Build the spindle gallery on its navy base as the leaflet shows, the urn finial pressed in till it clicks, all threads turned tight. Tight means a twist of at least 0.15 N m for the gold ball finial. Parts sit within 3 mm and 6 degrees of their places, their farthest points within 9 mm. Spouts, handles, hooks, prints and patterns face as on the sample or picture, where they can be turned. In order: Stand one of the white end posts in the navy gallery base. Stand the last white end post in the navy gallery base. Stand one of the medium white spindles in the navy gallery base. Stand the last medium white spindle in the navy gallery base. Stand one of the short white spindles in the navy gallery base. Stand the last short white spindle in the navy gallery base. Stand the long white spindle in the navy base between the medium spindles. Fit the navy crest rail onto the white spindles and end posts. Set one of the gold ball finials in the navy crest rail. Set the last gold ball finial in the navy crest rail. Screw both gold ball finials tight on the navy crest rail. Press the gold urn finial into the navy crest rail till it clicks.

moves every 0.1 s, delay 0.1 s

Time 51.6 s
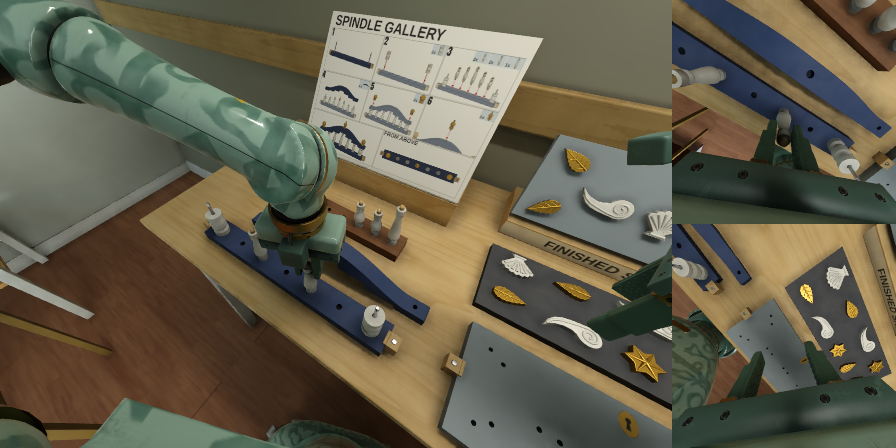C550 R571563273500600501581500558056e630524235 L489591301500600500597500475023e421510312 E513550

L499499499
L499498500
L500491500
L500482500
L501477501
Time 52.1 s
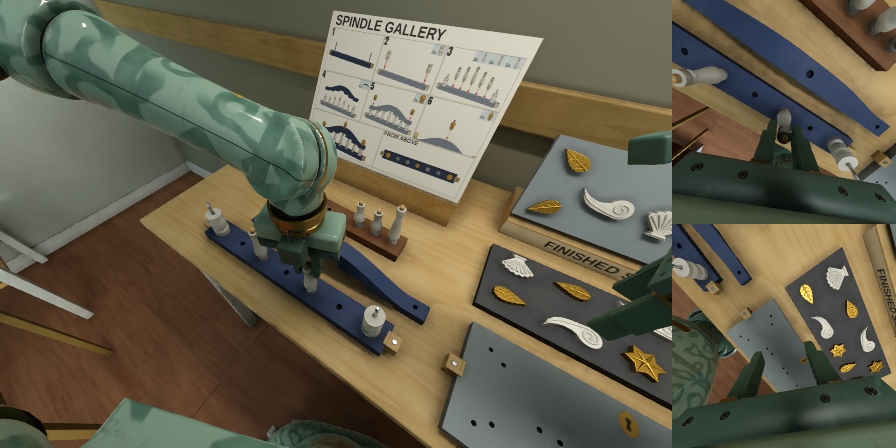C550 R571563273500600501581500558056e630524235 L488588301500600500597500475020e421509311 E513550

L503476504500499500500
L509481514500496500500
L516488525500491500522
L523496535500487500500
L527501542500484500500
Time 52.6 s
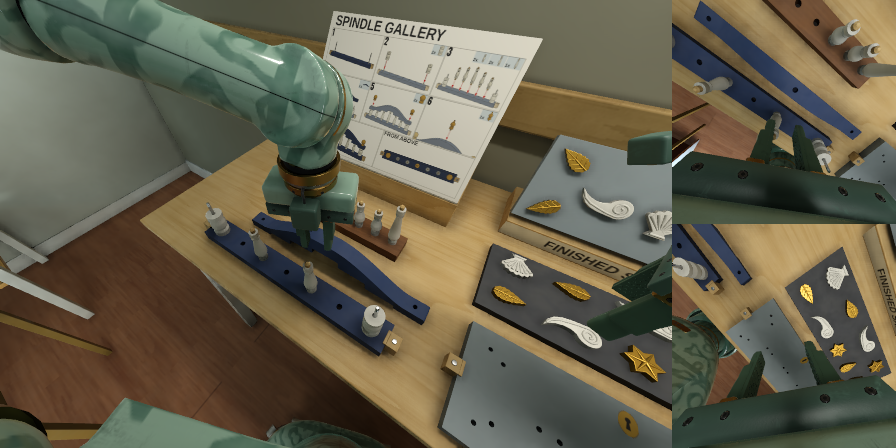C550 R571563273500600501581500558056e630524235 L494579309500600500599500484040e422503309 E513550

L529505545500482500500
L529508545501481500500
L527509542501483500500
L524509538501484500500
L518507530502488500500
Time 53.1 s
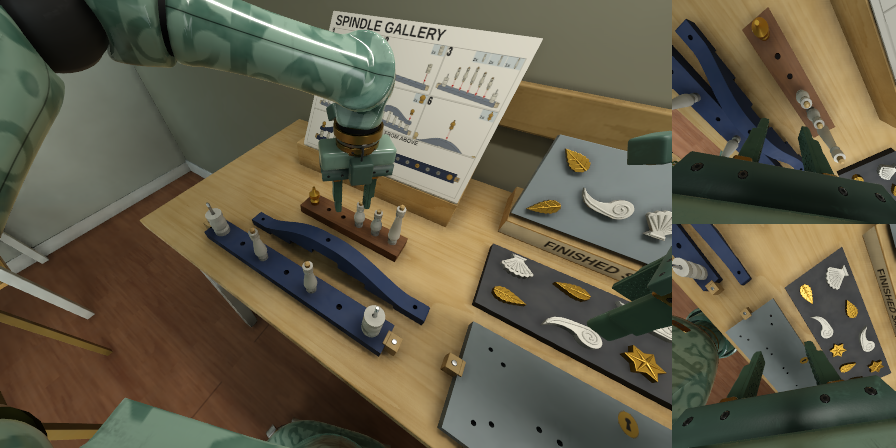C550 R571563273500600501581500558056e630524235 L509582332500600499599501517042e440508313 E513550

L513505520502492499500
L506503510501496499500
hold
hold
L500499499
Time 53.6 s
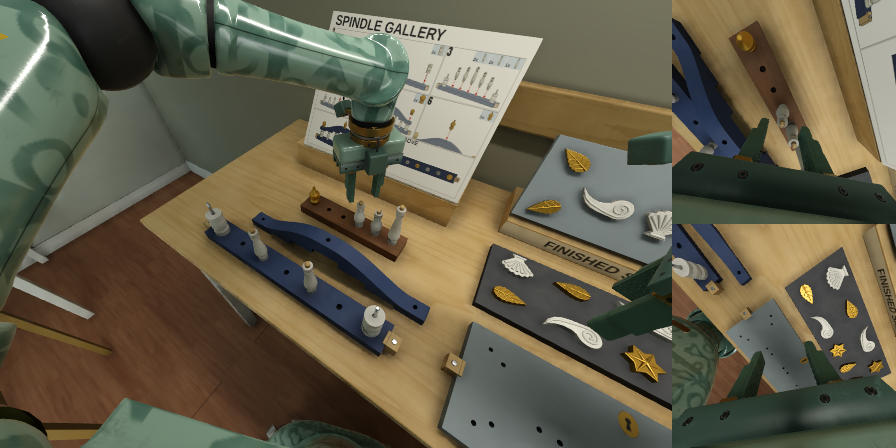C550 R571563273500600501581500558056e630524235 L514584340500600500596500527042e447512314 E513550

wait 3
L501499500
hold
L500500499
hold
hold
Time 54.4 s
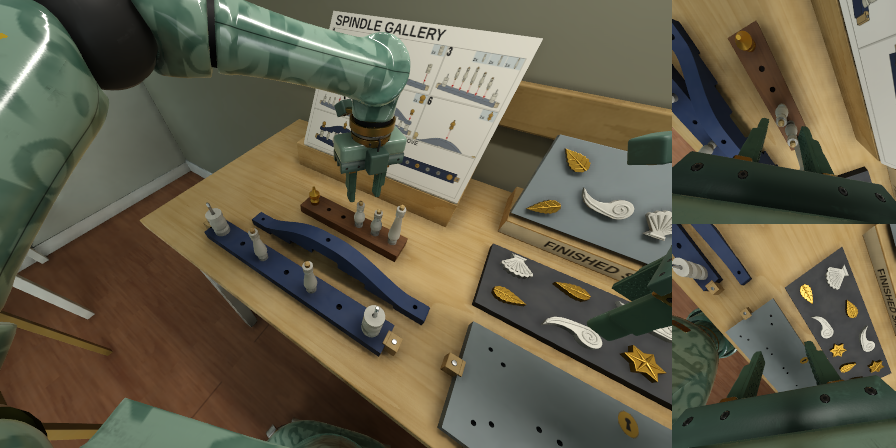C550 R571563273500600501581500558056e630524235 L514584340500600500596500527042e448512314 E513550

L498506499
L497513499
L498518499
L498521499
L499518499
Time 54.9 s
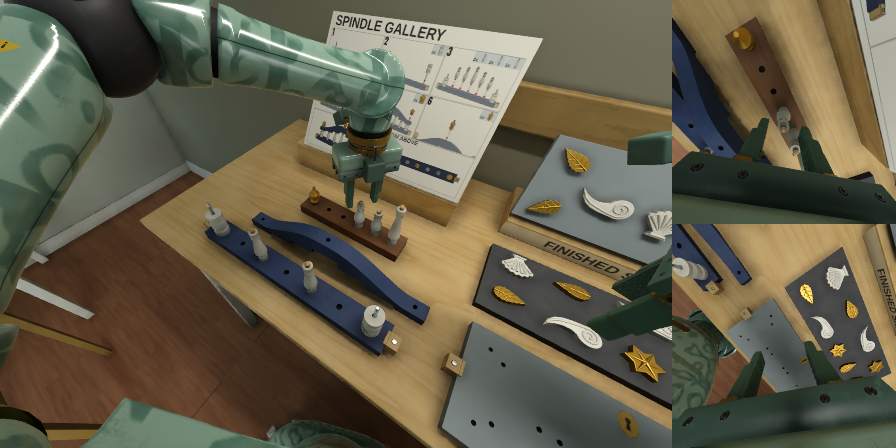C550 R571563273500600501581500558056e630524235 L513589339500600500596500527042e447514315 E513550

L500513499
hold
L500501500
hold
L499500499500500500460
